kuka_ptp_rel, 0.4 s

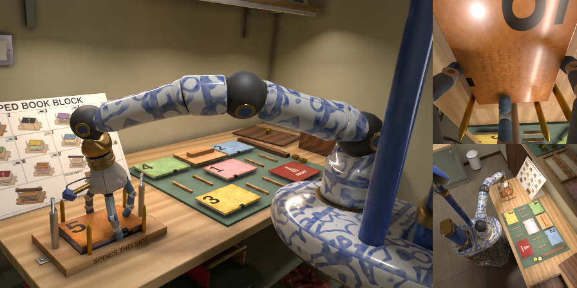R joints -69 69 -39 52 26 81 75, 431 430 52, -2 -28 -96, 82 -55 14, 96, tips 0 -68 146, 73 42 144, -14 8 147. Torso joints 523. Base. Camera -265 873 508, 64 -71 -31, -72 -69 8

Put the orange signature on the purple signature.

PTP_REL {A1 -0.03, A2 -0.05, A3 -0.01, A4 0.08, A5 0.00, A6 -0.03, A7 -0.02}
GRIP(102.7)
SET_thumb({thumb_x 0.0, thumb_y -1.8, thumb_z 2.2})
SET_index({index_x 17.0, index_y 16.3, index_z -8.0})
SET_middle({middle_x -0.2, middle_y -0.9, middle_z -1.0})
